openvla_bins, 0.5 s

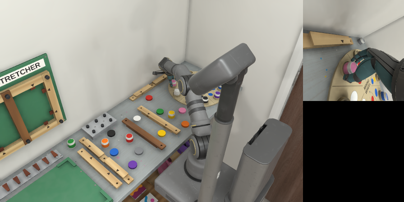R 129 -114 1645, 17 78 60, 31 -62 72, 45, tips 12 10 105, 18 68 105, 3 68 106. Base. Camera 1019, -1 -76 -65

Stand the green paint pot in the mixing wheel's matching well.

80 130 74 131 106 120 157 128 126 128 128 131 128 129 130 128 128 128 128
